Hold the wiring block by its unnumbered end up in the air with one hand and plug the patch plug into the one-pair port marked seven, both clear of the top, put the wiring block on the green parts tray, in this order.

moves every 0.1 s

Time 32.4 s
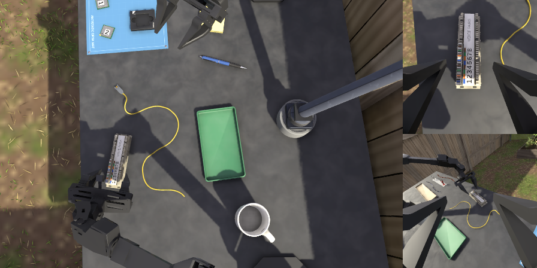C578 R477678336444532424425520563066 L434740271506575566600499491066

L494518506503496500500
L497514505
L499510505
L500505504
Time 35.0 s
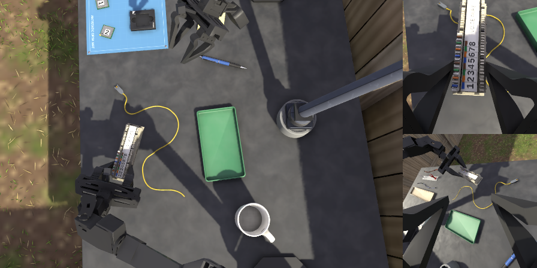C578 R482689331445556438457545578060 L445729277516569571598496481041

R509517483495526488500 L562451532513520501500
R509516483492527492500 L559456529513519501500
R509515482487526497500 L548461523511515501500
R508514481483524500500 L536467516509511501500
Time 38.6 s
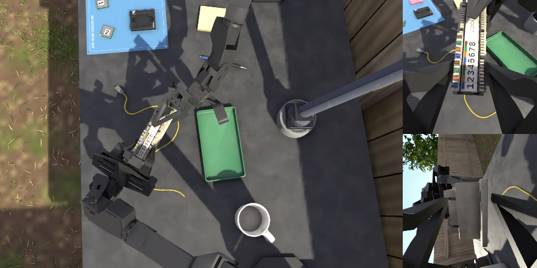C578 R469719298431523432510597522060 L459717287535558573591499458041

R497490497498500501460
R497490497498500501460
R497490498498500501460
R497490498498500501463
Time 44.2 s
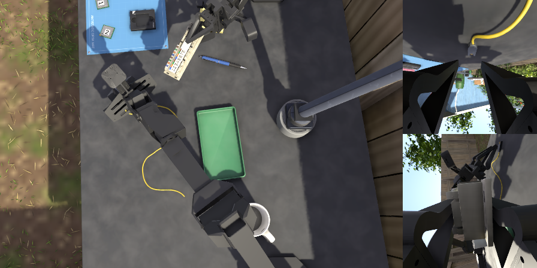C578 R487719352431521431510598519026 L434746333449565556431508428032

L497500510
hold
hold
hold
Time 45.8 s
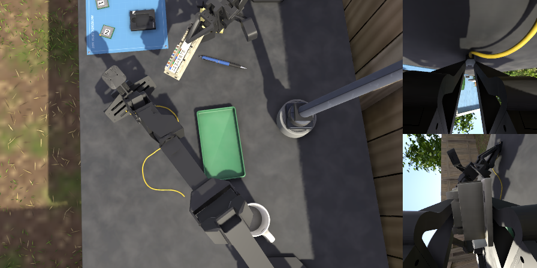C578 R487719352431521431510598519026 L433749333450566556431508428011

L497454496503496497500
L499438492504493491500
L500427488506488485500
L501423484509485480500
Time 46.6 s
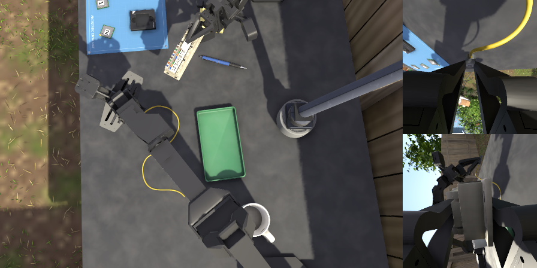C578 R487719352431521431510598519026 L437733323469583547462534414011

R489491470497500501500 L507442478509482475500
R487491461498500500500 L508443478508482475500
R486492456 L508444478508483475500
R485492455 L508445477509483475500
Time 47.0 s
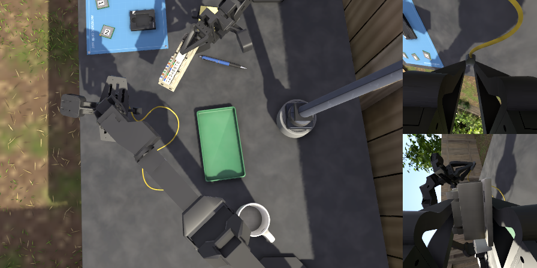C578 R483718343430521431510598519026 L440725315487588545494545411011

R485493455498500500500 L509446477509483475500
R485492455498500499500 L509447477509482475500
R486493454 L509447478508482475500
R486493453 L510448478508483476500
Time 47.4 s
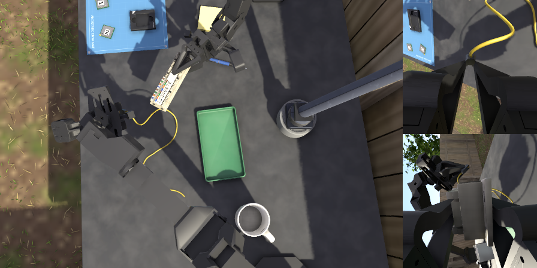C578 R478719330431522432512597519026 L443718308507587549529545416011

R486493452498500500500 L510448478509483476500
R486493452 L511449478509483476500
R486493453498500499500 L512452477508483475500
R486493454 L514454476508483474500
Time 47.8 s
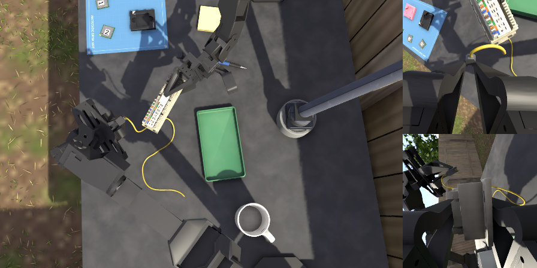C578 R474719316431523432513597520026 L446709301522580556559535427011

R486492454498499499500 L515455477508483475500
R486492454 L516456477508483475500
R487492458 L516459477508483475500
R490491464498500500500 L517463478508484475500
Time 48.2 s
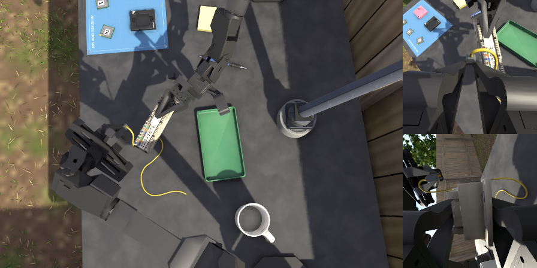C578 R469720302431524431514597521026 L450702293534567566581515443011

R493490475 L518475483507486480500
R497489485497500500500 L519487489506489486500
L517496497505493493500
L514498501
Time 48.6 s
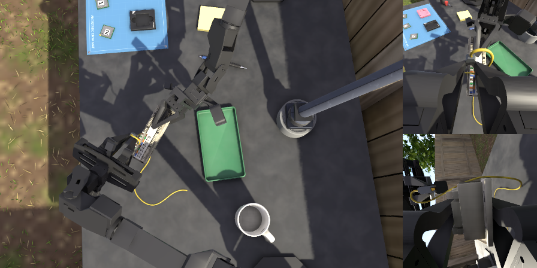C578 R468721297431525432515597521026 L455702289538557573589498455011

L509493502
L507487502
L505483502
hold
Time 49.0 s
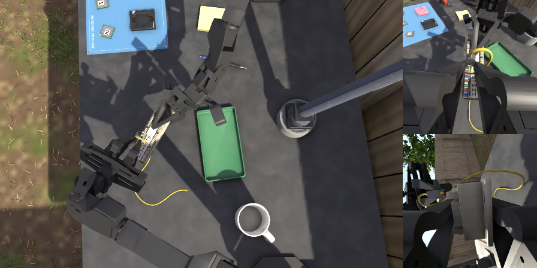C578 R468721297431525432515597521026 L457705289538556574590497456011

hold
L503485502503500504500
L502488503503499505500
L502490504
L502491504503499505500
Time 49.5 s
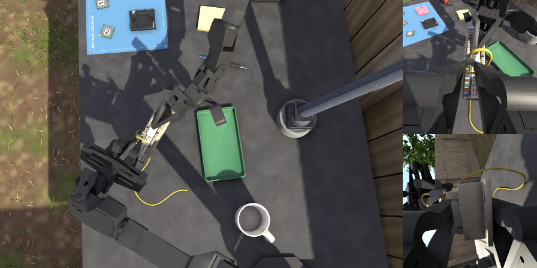C578 R468721297431525432515597521026 L456706289537556574590498457011

L502488503503499505500
hold
hold
hold
L502483502
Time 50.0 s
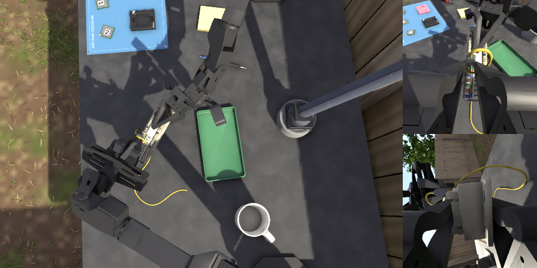C578 R468721297431525432515597521026 L456708290535556575591499458011

L502485502
L502487502502499504500
L502488502
hold
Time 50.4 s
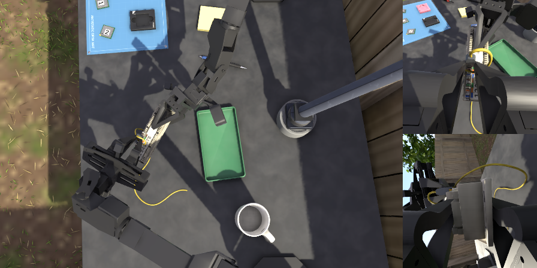C578 R468721297432525432515597521026 L456709290534557575591499459011

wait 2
R499484495 L503486502502501503500
R498481495496500502500 L503489502502501502500
R498476495495500503500 L503493502
R498472495494500503500 L503496502502501500500
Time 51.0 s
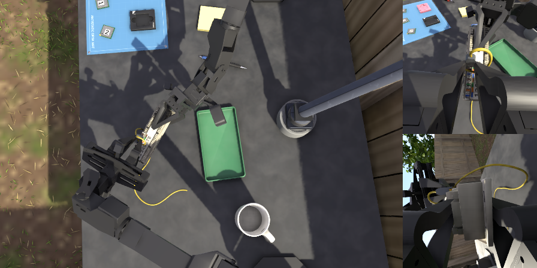C578 R468721297432526432515597521026 L456709290534557575591499459011

R497468495493500504500 L504500503502502499500
R497463495 L504503503
R497459495492501505500 L504507503501502498500
R496455495491501506500 L505510503501502497500
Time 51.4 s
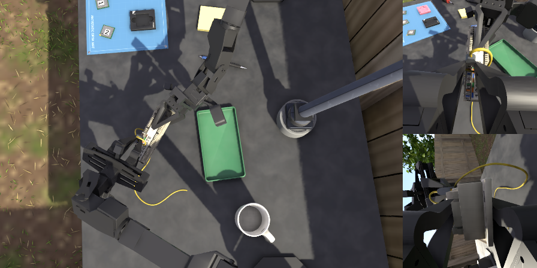C578 R468721297432526432516597521026 L456710290535555576591500458011

R496451494490501506500 L505513503500502497500
R496446494489500507500 L506516502499503497500
R496443494489500508500 L507518502498503497500
R495440493 L507520502497503496500
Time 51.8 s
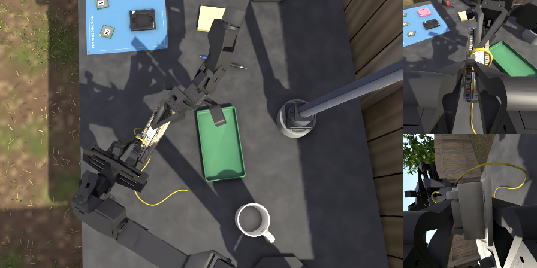C578 R468721297431526432517597519026 L455710290536552577591499458011

R495440493489500509500 L507519502497503497500
L507517502
hold
hold
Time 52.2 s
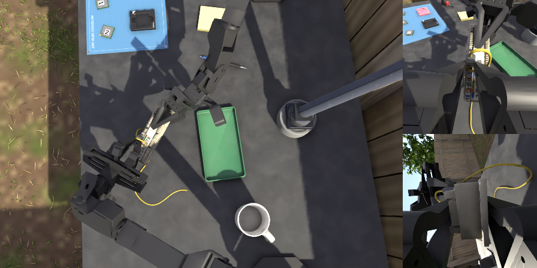C578 R468721297431526432517597519026 L455712290537551577591497458011

R496445494490500508500 L507510503497503500500
R496450494491500507500 L506506503498502501500
R497457495492500506500 L505501502
R498463495493500505500 L503497502499501502500
R498470496494500504500 L502492502500501503500
R498476497495500503500 L500487501500500504500
R499481498496500501500 L499483501501500505500
R499486498497500501500 L498480501
R500487498 L497479501
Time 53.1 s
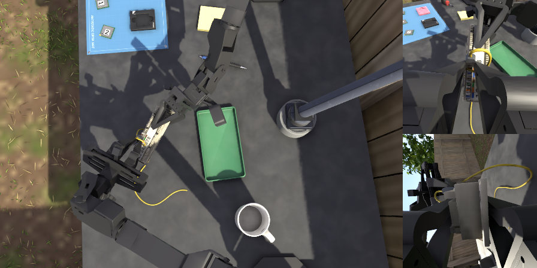C578 R467721297432526432517597519026 L455711290537552577591497458011

R500487498
hold
L498480500503499504500
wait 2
R500484498497500501500 L499485501503500502500
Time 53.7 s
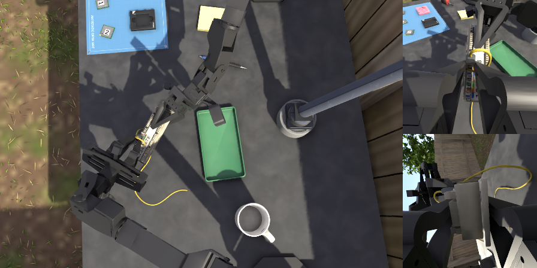C578 R467721297431526432517597519026 L455711290537553576591497458011

R499482497496500501500 L499489501502501501540
R499481497 L500490502502501501540
L499491501502501501540
L499493501502500501540
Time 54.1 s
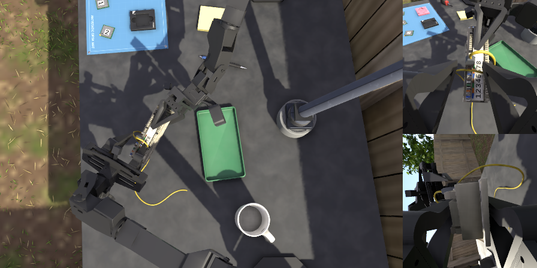C578 R467721297432526432517597519026 L455711290538553576590497457040

hold
hold
L499492501
hold
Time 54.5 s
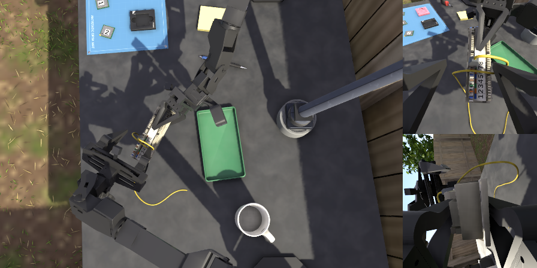C578 R468721297432526432517597520026 L455711290538552576590497457066

L499492501501500502500
L499492499499500502500
L499492496497500503500
L499491493495501505500
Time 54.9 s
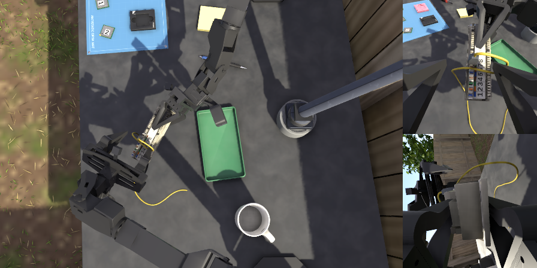C578 R468721297432526432517597520026 L455712289538555575590496458066

L500489491494501506500
L500487490493501507500
L501484489493501508500
L502484490493502509500
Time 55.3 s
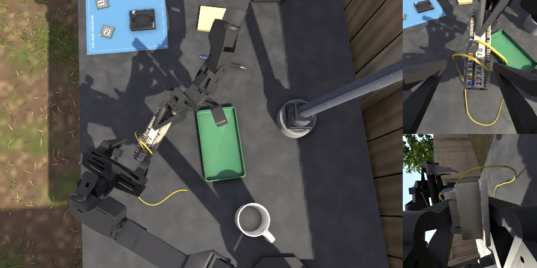C578 R469721297432526431517597520026 L455714286536563569590494458066

L503487492494502508500
L505495496495502507500
L506502500497502506500
R491480502 L506506503
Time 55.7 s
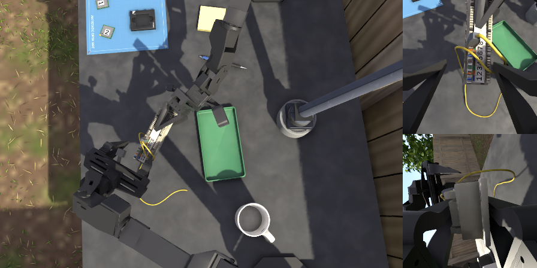C578 R470721296433526431517596520026 L456717285534569564590494457065

L506505504
L504501503
hold
L502495501501503504500
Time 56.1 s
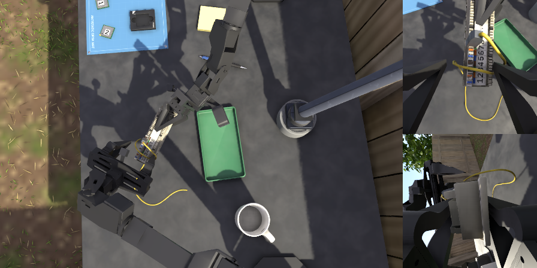C578 R470722296433527431516596522026 L457719285534569564591494458066

hold
hold
hold
hold
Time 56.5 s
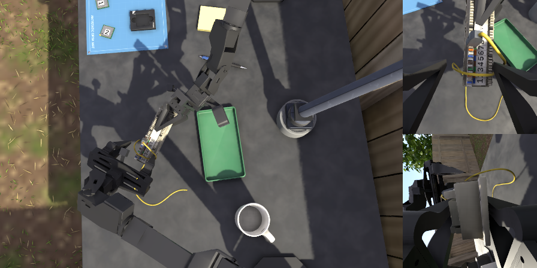C578 R470722296433527431516596522026 L457719285534569564591495458066

hold
hold
hold
hold
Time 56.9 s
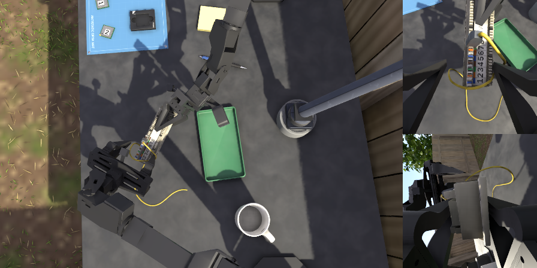C578 R470722296433527431516596522026 L457719285534569564591495458065

hold
hold
hold
hold
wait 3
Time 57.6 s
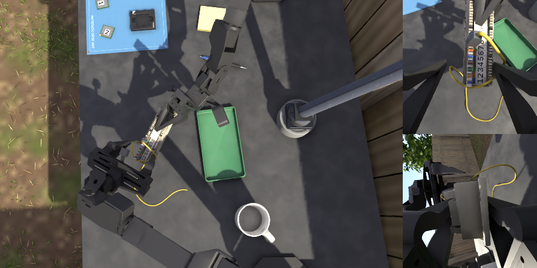C578 R470722296433527431516596522026 L457719285534569564591495458065

L508500498500504502500
L513504495500505500460
L513505495500506500460
L510503496500505501460
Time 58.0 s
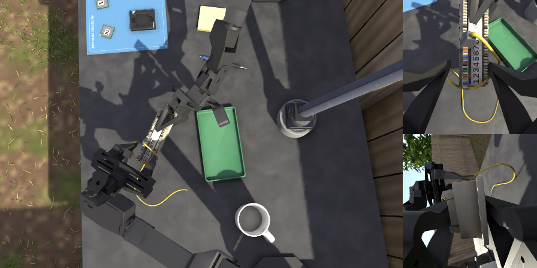C578 R470722296433528431517596523026 L459720284536568563589493456048

L505501497500504502460
L504500498500503502460
L504499499500503502462
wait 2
R494478499495502502500 L501494500501502502500
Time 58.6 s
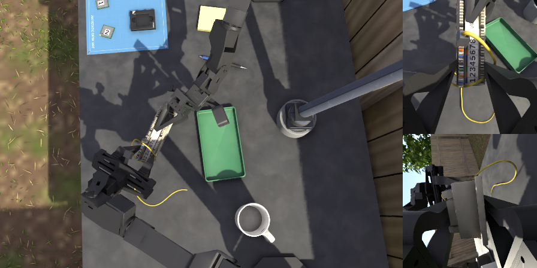C578 R470723297433528431518596522026 L459720284537568563589493456037

R498480498496501501500 L499489501502500503525
R498481498 L499488501
R498481498496500501500
R498480498
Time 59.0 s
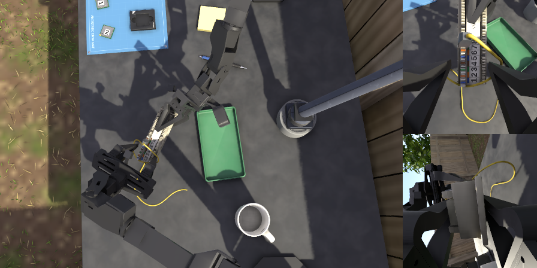C578 R470723296434529431518596522026 L459720284536568563589493456057

L499488501502500502500
hold
hold
L499489500504498504500
L499490500505496506500
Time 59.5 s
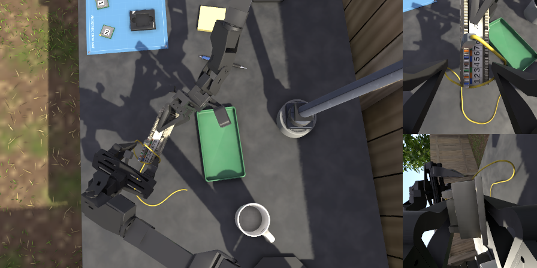C578 R471723296434529431518596522026 L459721284536568564590494457062

L499490499506494507500
L500488498507494508500
L500488498
hold
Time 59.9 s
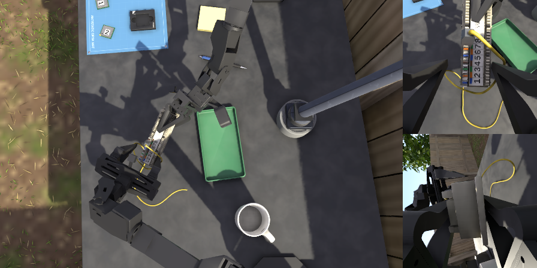C578 R471723296434529430518596523026 L459722284529566569592500462062

hold
L500486500502499504500
hold
L499485500
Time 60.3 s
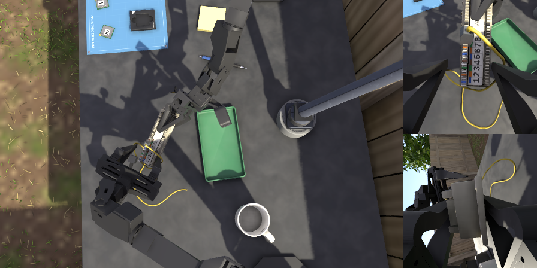C578 R471723296434529430518596523026 L459722284528566570593500463062

L499484500
L499478500
L498471499
L497463497
L496458496
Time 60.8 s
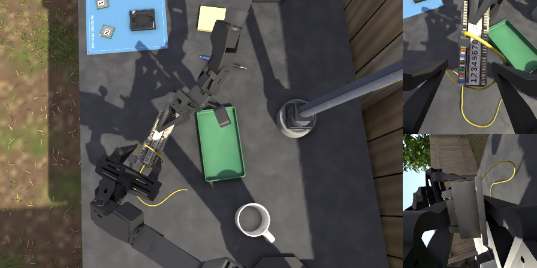C578 R471723296434529431518596522026 L460720283529566569593499463062

L495456494
L495456493503500505500
L496457493
L496460494
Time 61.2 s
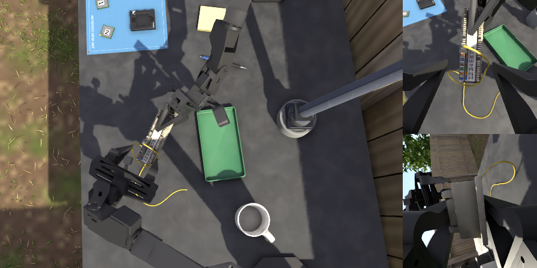C578 R470723296434529431519596522026 L459712281528566569593500462062

L497467496
hold
L499478498
hold
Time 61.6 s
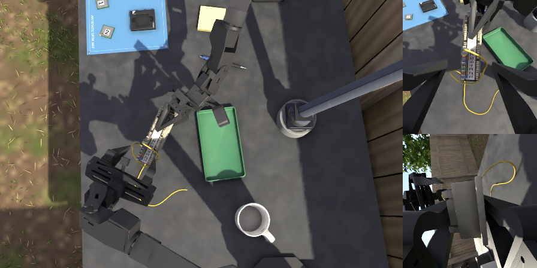C578 R470723296434529431519596522026 L458708281528566570593500462062

L499481499503500504503
L499487498
L500495497503500502500
L501504496
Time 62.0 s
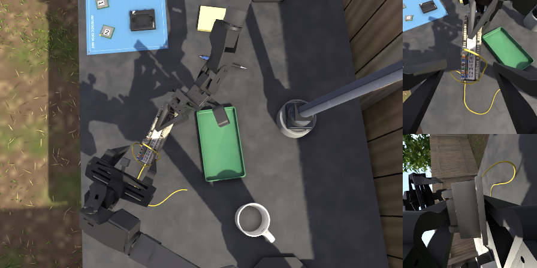C578 R470723296434529431519596522026 L458708280528566570592501462065

L501512496502499500500
L501517497502499499500
L502521499
L503524503501500498500
